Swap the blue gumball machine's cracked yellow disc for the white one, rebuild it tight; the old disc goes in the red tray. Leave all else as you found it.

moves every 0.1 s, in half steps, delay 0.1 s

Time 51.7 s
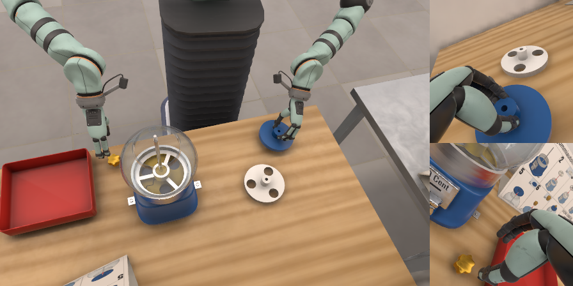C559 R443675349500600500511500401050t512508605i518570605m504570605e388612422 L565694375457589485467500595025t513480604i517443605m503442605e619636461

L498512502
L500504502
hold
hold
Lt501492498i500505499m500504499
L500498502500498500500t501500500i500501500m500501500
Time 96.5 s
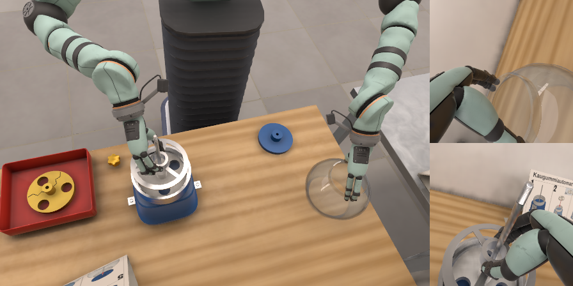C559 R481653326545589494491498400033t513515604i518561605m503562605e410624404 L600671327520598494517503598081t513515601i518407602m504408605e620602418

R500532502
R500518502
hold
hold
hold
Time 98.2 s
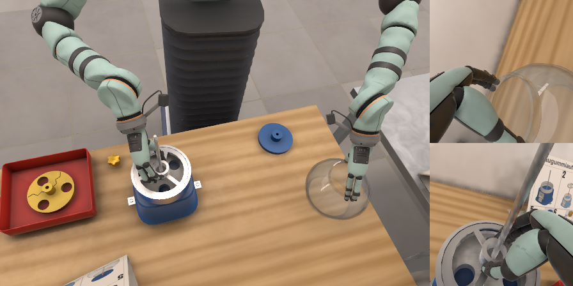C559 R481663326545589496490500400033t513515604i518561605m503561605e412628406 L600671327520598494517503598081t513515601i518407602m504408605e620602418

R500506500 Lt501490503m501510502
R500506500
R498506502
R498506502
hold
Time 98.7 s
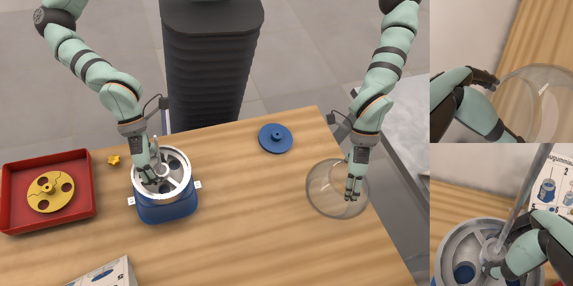C559 R481665326545589495490500400033t513515604i518561605m503561605e412629407 L600671327520598494517503598081t513516601i518407602m504409605e620602418

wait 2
R500498502t501509499i499495499m500497499
R500498502500498500500t501500500i500499500m500499500
Rt500499500i500501500m500501500
Rt500499500i500502500m500502500
Rt500499500i500502500m500503500
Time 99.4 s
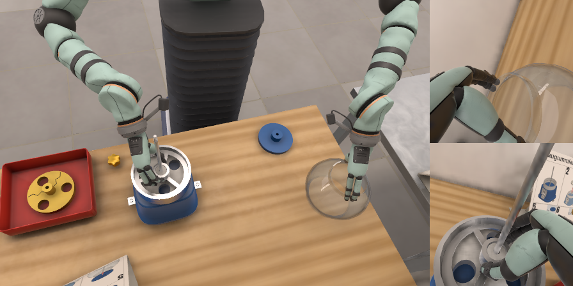C559 R481666326545589496491500400037t513513605i518563605m503563605e412628406 L600671327520598494517503598081t513516601i518407602m504409605e620602418

R498494502t500498500i500503500m500503500
R492480503t500492500i500508500m500508500
R482462503t500491500i500510500m500509500
R472446504t500494500
R466438506500500502500t500501500i500501500m500501500
R459448513501496508500
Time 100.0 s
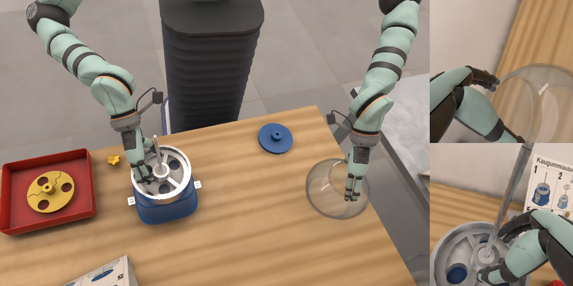C559 R476657327545589496491500400055t513505605i518573605m503573605e406623406 L600671327520598494517503598081t513516601i518407602m504409605e620602418

R451468521499494514500
R438494534499492520500
R427518545502490524500
R423536551502488526500
R426550553500488528500
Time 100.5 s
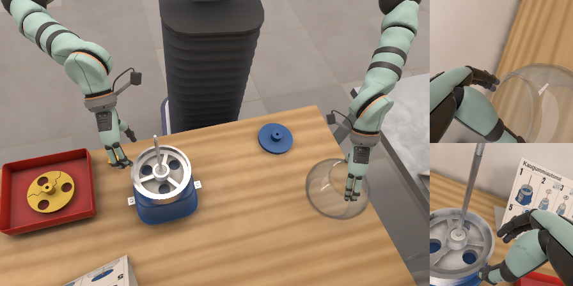C559 R459655335530596498498499400050t513508605i518571605m503571605e393615415 L600671327520598494517503598081t513516601i518407602m504409605e620602418

R436564553500488528500
R445574550502488528500
R459582541502490528500
R474582530500490524500
R487566519499494514500
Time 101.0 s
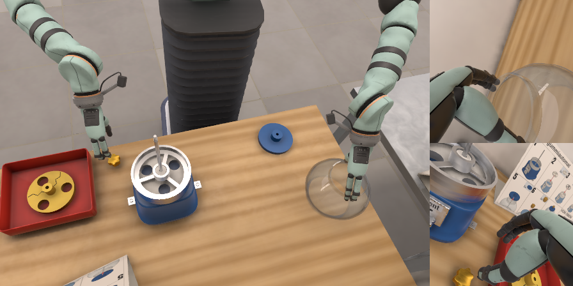C559 R443675348504600500509500400050t513508605i518571605m503571605e390618425 L600671327520598494517503598081t513516601i518407602m504409605e620602418

R495544508
R498522504
hold
hold
hold
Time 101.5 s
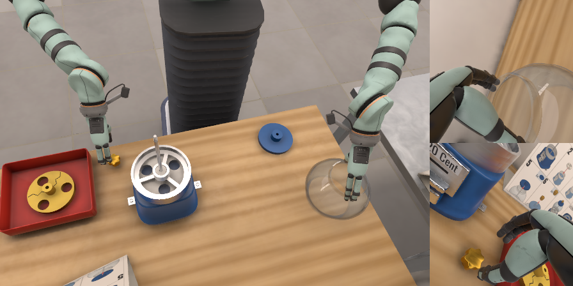C559 R442684349500600500511500401050t513508605i518571605m503571605e391621426 L600671327520598494517503598081t513516601i518407602m504409605e620602418

hold
hold
R502496500
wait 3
R502514502
R502532502t500502500i500497500m500497500
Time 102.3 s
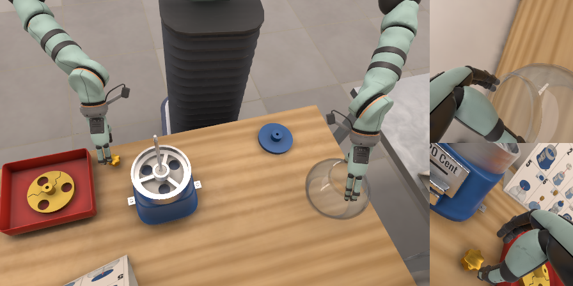C559 R442685349500600500511500401050t513508605i518571605m503571605e392622426 L600671327520598494517503598081t513516601i518407602m504409605e620602418

R500546502t500504500i500495500m500495500
R500552502i500495500m500495500
R500546502t500504500i500495500m500495500
R500534502t500504500i500495500m500495500
R500518502t500504500i500495500m500495500
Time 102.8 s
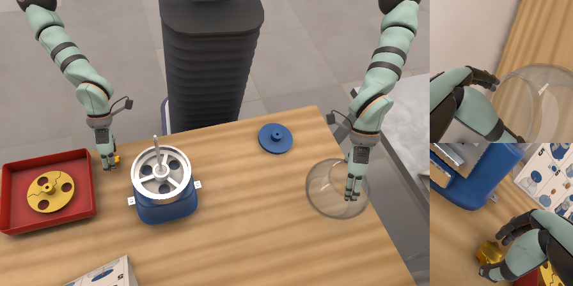C559 R442697349500600500511500401040t513512605i518565605m503565605e396628427 L600671327520598494517503598081t513516601i518407602m504409605e620602418

Rt499504500i500495500m500495500
Rt499505500i500495500m500495500
Rt500505500i500499500m500495500
Rt500501500i500499500m500499500
Rt501507498i500495499m500498499
R500498502t501514497i500491498m500496498
Rt501515496i500490497
Rt501516497i499489498m501494499 L500496502
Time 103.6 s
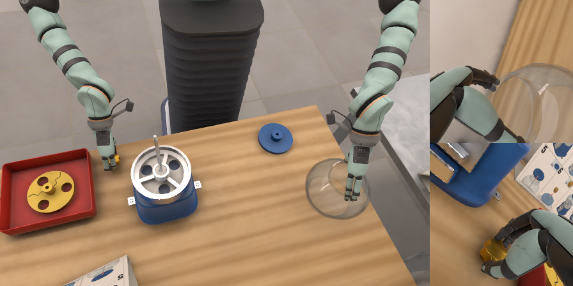C559 R442699349500600500511500401030t513517604i518559605m503559605e397629427 L600671327520598494517503598081t513516601i518407602m504409605e620602418

Rm501494499 L498480502
L494460502500502500500t499489503i499513504m500509501
Rt501516496i500490497 L482434505500506500500
Rt501517496m500495498 L466412506500512500500
Ri500490497 L452404505500516500500
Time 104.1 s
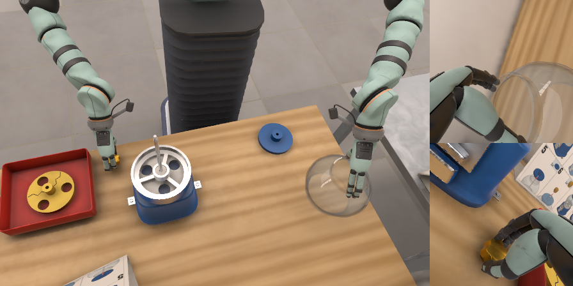C559 R442699349500600500511500401029t513517605i518558605m504559606e397629427 L598661328520598493521502598081t514516601i518408602m503409605e623595418

Rm500494498 L442404506500518500500
L436408506500518500500e497452486
L432410505500516500500e493454484
L428412505500514500500t497489503e484458477
L426416505500514502500
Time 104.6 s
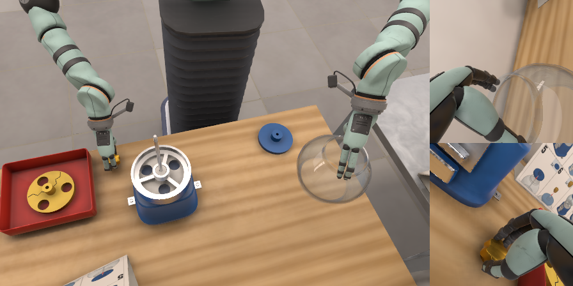C559 R442699349500600500511500401029t513517605i518558605m503559605e397629427 L581637329519598490536503593081t514516601i517407602m503409605e622583415

L424418505500514502500
L422420505500514500500
L420422504500514500500
L418424504500512500500
L416428504500512500500
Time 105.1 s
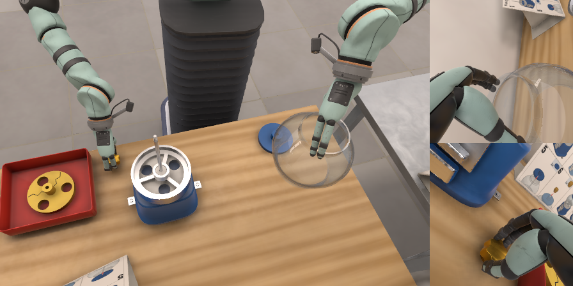C559 R442699349500600500511500401029t513517605i518558605m503559605e397629427 L560616329517598488547503588081t513516601i517408603m503409605e614573407

L414432504500512502500
L414434502500514502500
L412436502498514500500
L410438502498512500500
L408442502498512500500t497488503m501509501
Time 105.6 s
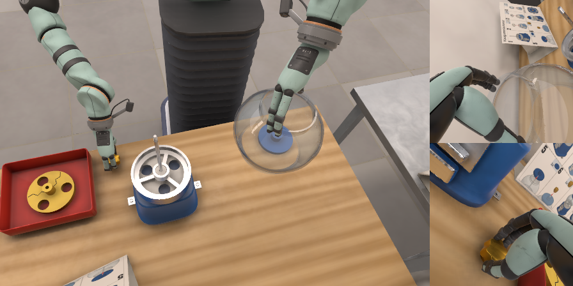C559 R442699349500600500511500401029t513517605i518558605m503558605e397629427 L535599329516598486558503582081t513516601i517408603m503409605e598564398

L406446501498514502500
Rt502517496i499489497 L406450501500514502500
L406456501500516500500
L402460499498516500500
L400466499498518500500
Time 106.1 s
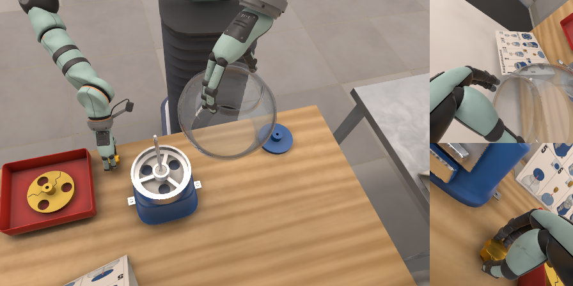C559 R442699349500600500511500401029t513517605i518558605m503558605e397629427 L509586328514598485568502573081t512516601i518408603m504409605e575558393

L402472499498520500500
L414484498498520502500
L428496497498516502500
L448508498496510500500
L464522501
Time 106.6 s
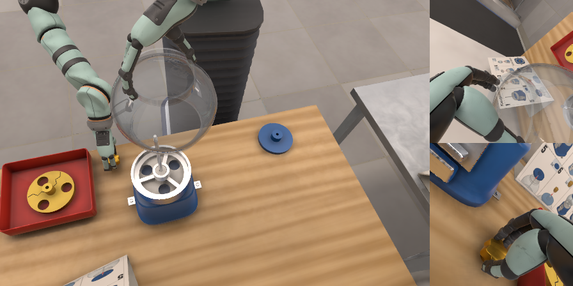C559 R442699349500600500511500401029t513517605i518558605m503558605e397629427 L484583327511598483579502561081t512516601i518407602m504409605e551558395

L484536501
L498546502498500502500
L506560506496500506500e533532488
L511572509495500508500t499489503
L513582511493500509500
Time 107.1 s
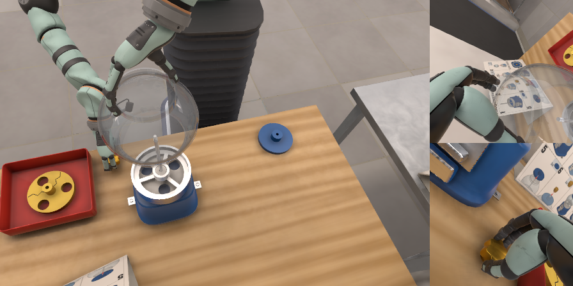C559 R442699349500600500511500401029t513517605i518558605m503558605e397629427 L480597326508598480580506560081t512516601i518408603m504409605e556566392

L513588511493500511500
L513588511493500511500
L511582511495502510500
L509566509496502506500
L507546508496500504500
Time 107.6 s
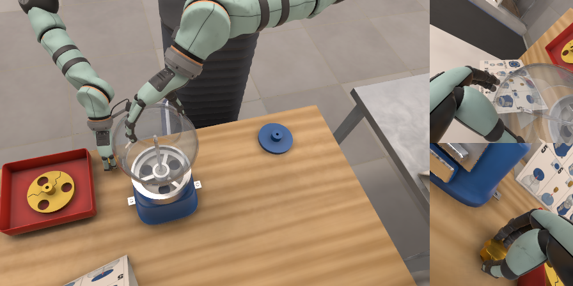C559 R442699349500600500511500401029t513517605i518558605m503558605e397629427 L483621328499597474579517559081t512516601i518408603m504409605e565582391

L504532506
L502522504
L502510504
hold
hold
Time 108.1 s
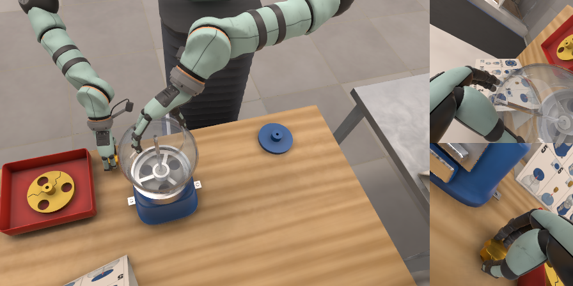C559 R442699349500600500511500401029t513517605i518558605m503558605e397629427 L483629329498596473579518559081t512516601i518408603m504409605e566586392

hold
hold
Lt500489503m500509501
L504494504
hold
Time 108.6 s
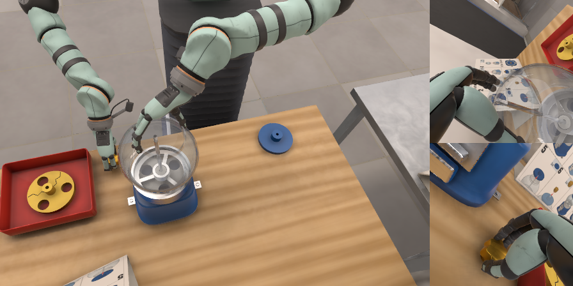C559 R442699349500600500511500401029t513517605i518558605m503558605e397629427 L483629329498596473579518559081t513516601i518408603m504409605e566586391

hold
hold
L502498502
L502500502
L502502504
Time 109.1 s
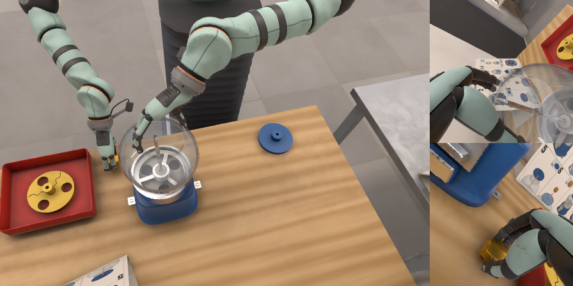C559 R442699349500600500511500401029t513517605i518558605m503558605e397629427 L484629328498596473579518559081t514516601i518408603m504409605e566586392

L502504504
L502504502
L502502502
L504500504t498489503
L506498506
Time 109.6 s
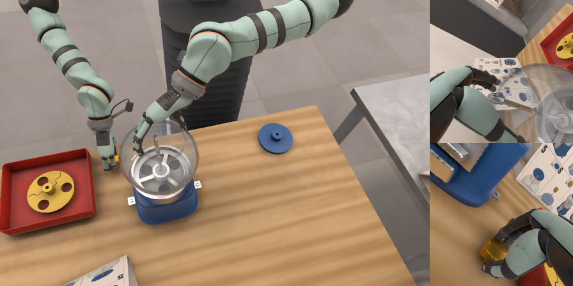C559 R442699349500600500511500401029t513517605i518558605m503558605e397629427 L484631328498596473579518559081t514516601i518408603m504409605e566587392

L509496507
L509496509
L509496509
L509494507
L504496506502500498500
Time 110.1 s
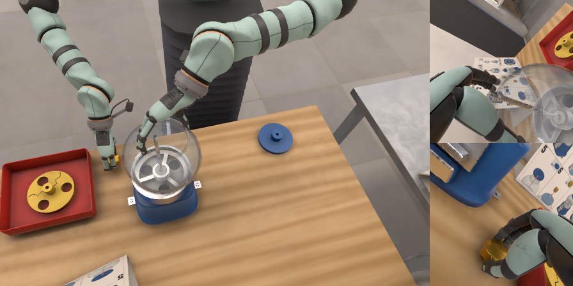C559 R442699349500600500511500401029t513517605i518558605m503558605e397629427 L486631329498596473579518559081t514516601i518408603m504409605e569588392

L500498502504500496500
L496498498504500496500t497489503m501509501
L496498498504500494500
L496498500504500494500
L496498498504500494500
